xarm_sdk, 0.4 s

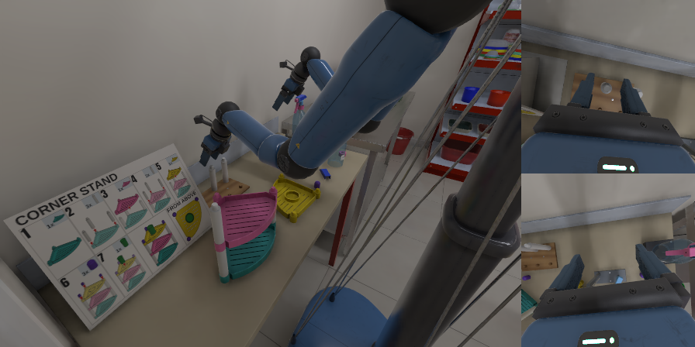R 582 -347 1125, 50 3 -86, 5 -100 0, 94. L 668 39 1003, 50 1 -87, 2 -100 0, 48. Base. Camera 55 606 1460, 47 -70 -54, -83 -56 0
right.set_servo_cartesian([582.1, -347.2, 1124.6, -179.9, -30.2, 2.9])
right.set_gripper_position(850)
left.set_servo_cartesian([668.0, 39.3, 1002.7, -179.8, -29.9, 1.1])
left.set_gripper_position(439)
base.move(0.0, 0.0, 0.0)

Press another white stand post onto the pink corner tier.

right.set_servo_cartesian([581.7, -346.8, 1125.0, -179.9, -30.2, 2.9])
left.set_servo_cartesian([669.8, 37.0, 999.2, -179.9, -30.1, 1.2])
left.set_gripper_position(444)
base.move(0.1, 0.1, 0.0)
